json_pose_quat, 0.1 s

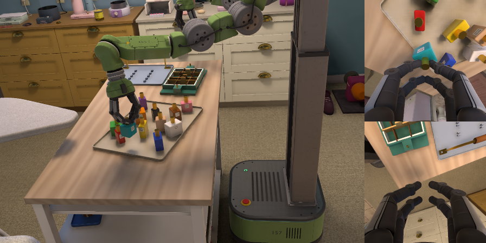R 437 -399 206, 1 0 -100, 94 -34 1, 14, tips 18 -15 146, 18 15 147, -18 15 146, -18 -14 146. L 542 437 127, -16 20 -97, -78 -63 -1, 11, tips 18 13 146, 18 -14 145, -18 -6 142, -18 6 142. Base. Camera 136 1559 768, 17 -85 -49, -99 -14 -9
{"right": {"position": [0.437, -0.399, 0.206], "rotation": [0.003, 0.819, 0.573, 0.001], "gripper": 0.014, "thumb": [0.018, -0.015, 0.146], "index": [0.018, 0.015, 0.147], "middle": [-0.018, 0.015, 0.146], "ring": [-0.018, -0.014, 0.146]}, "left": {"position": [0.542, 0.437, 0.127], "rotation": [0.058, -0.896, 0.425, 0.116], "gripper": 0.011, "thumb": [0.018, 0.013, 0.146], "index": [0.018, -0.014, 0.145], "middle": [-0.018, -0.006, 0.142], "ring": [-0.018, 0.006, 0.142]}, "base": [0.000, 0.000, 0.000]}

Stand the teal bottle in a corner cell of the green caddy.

{"right": {"position": [0.437, -0.400, 0.206], "rotation": [0.003, 0.819, 0.573, 0.002], "thumb": [0.018, -0.014, 0.146], "middle": [-0.018, 0.014, 0.147], "ring": [-0.018, -0.015, 0.146]}, "left": {"position": [0.536, 0.391, 0.157], "rotation": [0.052, -0.901, 0.414, 0.117], "gripper": 0.000, "thumb": [0.018, -0.002, 0.140], "index": [0.018, 0.008, 0.135], "middle": [-0.018, 0.007, 0.136], "ring": [-0.018, -0.007, 0.136]}}
